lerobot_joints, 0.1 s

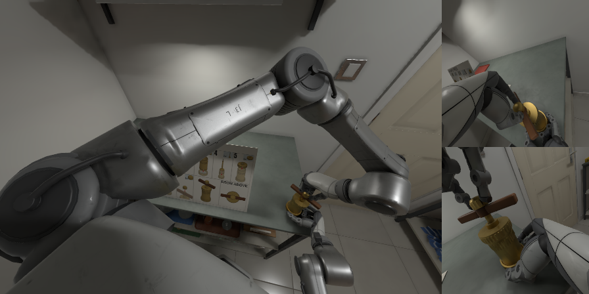R joints -13 15 -29 114 -2 -30 80, 504 -108 16, 36 77 -52, 91 -42 -1, 37, tips 13 14 134, 16 87 135, 7 48 68, -11 46 60. L joints 107 2 -108 74 -84 89 -27, 507 -103 156, 0 0 -100, -43 -90 0, 10, tips 16 -32 134, 16 -68 135, 7 -49 68, -11 -47 60. Torso joints 844. Base. Head 32 47. Camera 121 40 682, 58 36 -73, 53 -85 0
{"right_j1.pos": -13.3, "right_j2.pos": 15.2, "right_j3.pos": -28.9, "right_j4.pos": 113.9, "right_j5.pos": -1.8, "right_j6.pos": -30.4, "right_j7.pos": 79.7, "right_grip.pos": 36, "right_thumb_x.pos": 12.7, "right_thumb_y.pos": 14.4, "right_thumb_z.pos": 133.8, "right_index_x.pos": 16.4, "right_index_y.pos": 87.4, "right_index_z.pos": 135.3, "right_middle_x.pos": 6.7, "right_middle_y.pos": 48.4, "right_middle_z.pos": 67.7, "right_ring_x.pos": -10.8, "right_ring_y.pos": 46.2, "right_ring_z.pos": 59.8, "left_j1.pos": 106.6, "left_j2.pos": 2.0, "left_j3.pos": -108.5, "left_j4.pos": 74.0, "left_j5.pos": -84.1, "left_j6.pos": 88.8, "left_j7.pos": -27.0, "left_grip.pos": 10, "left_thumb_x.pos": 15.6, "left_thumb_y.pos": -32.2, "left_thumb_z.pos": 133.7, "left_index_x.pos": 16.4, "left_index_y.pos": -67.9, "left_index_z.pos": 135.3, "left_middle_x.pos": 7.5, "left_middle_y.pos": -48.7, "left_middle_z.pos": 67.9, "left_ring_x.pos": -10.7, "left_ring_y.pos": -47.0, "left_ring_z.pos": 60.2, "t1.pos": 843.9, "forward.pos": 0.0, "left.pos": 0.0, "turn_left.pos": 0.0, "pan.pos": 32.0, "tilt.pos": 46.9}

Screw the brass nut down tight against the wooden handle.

{"right_j1.pos": -13.4, "right_j2.pos": 15.1, "right_j3.pos": -28.9, "right_j4.pos": 113.4, "right_j5.pos": -2.1, "right_j6.pos": -29.8, "right_j7.pos": 79.4, "right_grip.pos": 21, "right_thumb_x.pos": 12.7, "right_thumb_y.pos": 40.4, "right_thumb_z.pos": 128.8, "right_index_x.pos": 19.6, "right_index_y.pos": 59.5, "right_index_z.pos": 129.3, "right_middle_x.pos": 6.7, "right_middle_y.pos": 48.2, "right_middle_z.pos": 67.9, "right_ring_x.pos": -10.8, "right_ring_y.pos": 46.1, "right_ring_z.pos": 60.2, "left_j1.pos": 110.2, "left_j2.pos": 5.6, "left_j3.pos": -109.2, "left_j4.pos": 86.7, "left_j5.pos": -97.0, "left_j6.pos": 78.4, "left_j7.pos": -40.0, "left_grip.pos": 0, "left_thumb_x.pos": 16.5, "left_thumb_y.pos": -48.5, "left_thumb_z.pos": 128.9, "left_index_x.pos": 19.3, "left_index_y.pos": -50.3, "left_index_z.pos": 129.4, "left_middle_x.pos": 7.5, "left_middle_y.pos": -48.7, "left_middle_z.pos": 67.8, "left_ring_x.pos": -10.7, "left_ring_y.pos": -47.1, "left_ring_z.pos": 60.2, "t1.pos": 843.7, "forward.pos": 0.1, "left.pos": 0.2, "turn_left.pos": 0.0, "pan.pos": 32.0, "tilt.pos": 46.9}
